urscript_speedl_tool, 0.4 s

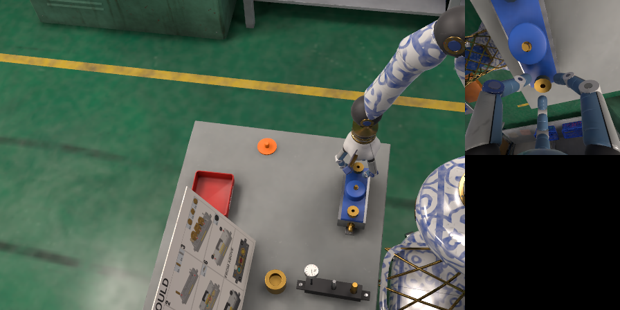R 210 1477 853, 1 100 0, -52 1 86, 43, tips 0 -29 147, 26 14 147, -26 15 147. Base. Camera 1558, -7 85 52, 100 9 0

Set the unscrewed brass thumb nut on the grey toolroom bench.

speedl(in_tool([0.002, -0.004, 0.001, 0.00, -0.01, 2.09]), a=5)
rq_move(178)
set_thumb([0.000, 0.000, 0.000])
set_index([0.000, 0.000, 0.000])
set_middle([0.000, 0.000, 0.000])
set_base([0.000, 0.000, 0.000])
